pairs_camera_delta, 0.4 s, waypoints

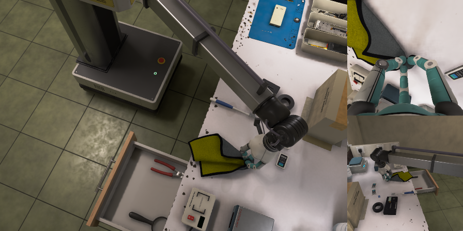R 262 151 972, -24 44 86, 91 41 4, 3, tips 0 -5 145, 7 10 145, -11 2 145. Camera 1242, 0 -38 -93

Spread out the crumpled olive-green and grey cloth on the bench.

position x=+0 y=+2 z=+0 rotation rx=-0.4 ry=+0.0 rz=-0.2 grip=+15 thumb thumb_x=+0 thumb_y=+17 thumb_z=-12 index index_x=-20 index_y=-17 index_z=-18 middle middle_x=+25 middle_y=-10 middle_z=-18
